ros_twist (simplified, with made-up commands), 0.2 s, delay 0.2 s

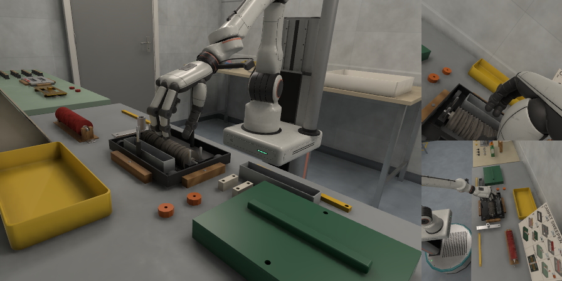R 599 123 904, 24 1 -97, 97 0 24, 49, tips 21 31 177, 33 102 178, 9 102 178, -14 57 94, -30 55 84. Camera 1016 686 1145, -65 -67 -35, -73 68 4

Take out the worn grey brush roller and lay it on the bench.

twist: {linear: {x: 0.007, y: 0.003, z: -0.069}, angular: {x: 0.00, y: 0.00, z: 0.00}}
gripper: {position: 0.049}
thumb: {thumb_x: 0.000, thumb_y: 0.000, thumb_z: 0.000}
index: {index_x: 0.000, index_y: 0.000, index_z: 0.000}
middle: {middle_x: 0.000, middle_y: 0.000, middle_z: 0.000}
ring: {ring_x: 0.000, ring_y: 0.000, ring_z: 0.000}
little: {little_x: 0.000, little_y: 0.000, little_z: 0.000}
